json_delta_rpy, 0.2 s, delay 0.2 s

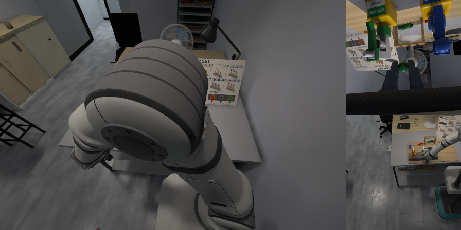R 324 374 1005, 87 -22 -44, 24 97 -1, 16. Base. Camera -1 158 1489, 62 7 -78, 11 -99 0

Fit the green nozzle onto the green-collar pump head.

{"arm": {"position": {"x": -11.1, "y": -22.0, "z": -10.2}, "rotation": {"roll": -0.1, "pitch": -3.6, "yaw": 4.9}, "grip": 0.00}}
